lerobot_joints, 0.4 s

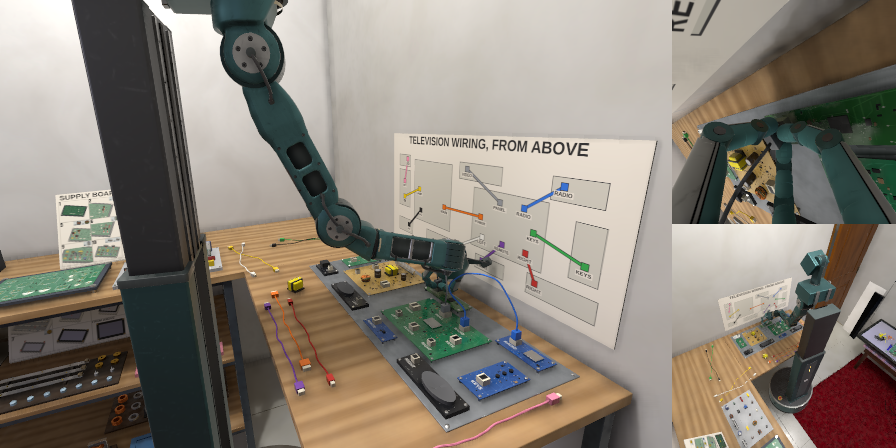R joints 6 18 59 74 -58 107, 563 120 833, 11 53 -84, -71 -54 -44, 7, tips 0 -16 150, 0 0 148, -16 9 151. Torso joints 771. Base. Camera 97 -704 1294, 19 94 -28, 98 -22 -5
{"j1.pos": 6.1, "j2.pos": 18.2, "j3.pos": 59.3, "j4.pos": 73.9, "j5.pos": -57.8, "j6.pos": 106.5, "grip.pos": 5, "thumb_x.pos": 0.0, "thumb_y.pos": -16.5, "thumb_z.pos": 150.0, "index_x.pos": 0.5, "index_y.pos": 0.3, "index_z.pos": 148.1, "middle_x.pos": -16.2, "middle_y.pos": 9.4, "middle_z.pos": 150.6, "t1.pos": 770.6, "forward.pos": 0.0, "left.pos": 0.0, "turn_left.pos": 0.0}

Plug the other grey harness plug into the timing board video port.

{"j1.pos": 5.0, "j2.pos": 18.9, "j3.pos": 57.4, "j4.pos": 73.4, "j5.pos": -56.2, "j6.pos": 105.3, "grip.pos": 0, "thumb_x.pos": 0.0, "thumb_y.pos": 7.9, "thumb_z.pos": 135.5, "index_x.pos": -1.0, "index_y.pos": -0.2, "index_z.pos": 149.0, "middle_x.pos": 17.0, "middle_y.pos": -9.2, "middle_z.pos": 125.5, "t1.pos": 770.2, "forward.pos": 0.0, "left.pos": 0.0, "turn_left.pos": 0.0}
